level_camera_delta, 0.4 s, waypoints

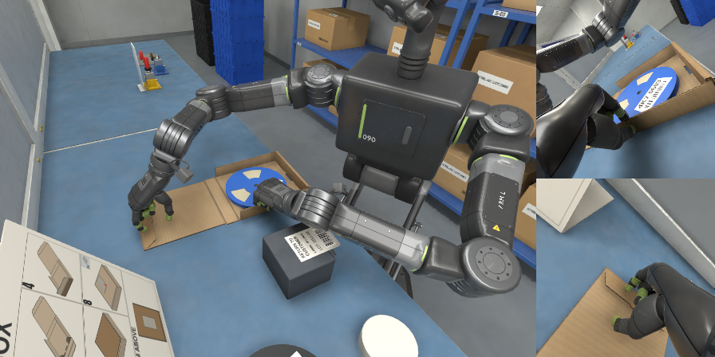R -264 563 525, 9 99 5, -84 10 -53, 27, tips 15 21 125, 14 83 125, 6 43 73, -10 40 64, -21 39 58. L 10 558 584, -26 91 33, 56 42 -71, 0, tips 16 -41 124, 17 -54 125, 6 -45 62, -10 -43 56, -22 -42 51. Base. Camera 1386, 1 62 78, 100 -2 0

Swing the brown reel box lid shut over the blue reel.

R502506501502500498496t501501499i501493500m500500500r500500500l500500500 L498500499500500500500t503485494i502515494m500500500r500500500l500500500 B500500500
